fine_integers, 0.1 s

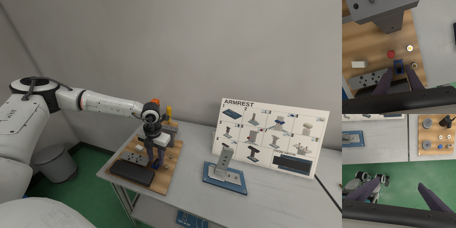R 344 -375 271, 0 0 -100, 0 -100 0, 128. L 408 271 34, 0 0 -100, 6 -100 0, 44. Base. Head 30 32. Camera 148 44 498, 74 42 -53, 49 -87 0
34356,-37456,27081,-31416,19,-5,12800,40761,27083,3385,31396,912,35,4392,0,0,0,5163,5573

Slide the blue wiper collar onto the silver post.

34368,-37454,27082,-31415,20,-4,12800,40817,27000,1585,31361,909,-53,4392,1,1,1,5136,5582
